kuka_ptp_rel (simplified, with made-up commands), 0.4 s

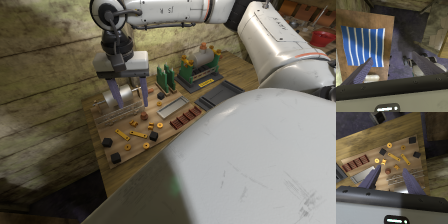R joints 103 48 -95 109 -80 91 -79, 431 -206 195, 0 0 -100, 65 76 0, 71. L joints -34 128 37 86 121 -89 19, 466 398 295, 0 0 -100, 0 -100 0, 128. Torso joints 388. Base. Head -46 50. Camera 123 -55 533, 45 -46 -77, -72 -70 0

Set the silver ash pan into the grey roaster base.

R: PTP_REL {A1 -2.89, A2 9.28, A3 -3.29, A4 1.40, A5 -4.37, A6 -3.23, A7 8.29}
L: PTP_REL {A1 0.00, A2 -0.05, A3 -0.03, A4 0.09, A5 -0.04, A6 0.06, A7 0.03}
